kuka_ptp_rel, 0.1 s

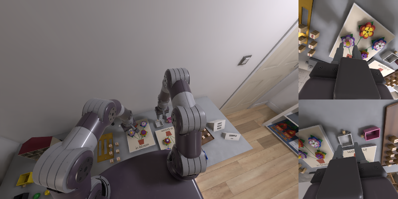R joints 9 37 26 100 0 18 -8, 421 -247 110, -1 0 -100, -3 -100 0, 38. L joints -29 25 55 76 0 23 48, 387 9 92, 0 0 -100, 33 -95 0, 30. Torso joints 812. Base. Head -17 50. Camera 18 -24 864, 61 -19 -77, -30 -96 0

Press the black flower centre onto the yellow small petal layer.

R: PTP_REL {A1 -0.01, A2 0.04, A3 -0.02, A4 -0.05, A5 -0.01, A6 0.04, A7 0.01}
L: PTP_REL {A1 0.31, A2 -3.40, A3 -1.15, A4 2.03, A5 0.06, A6 2.43, A7 -1.20}
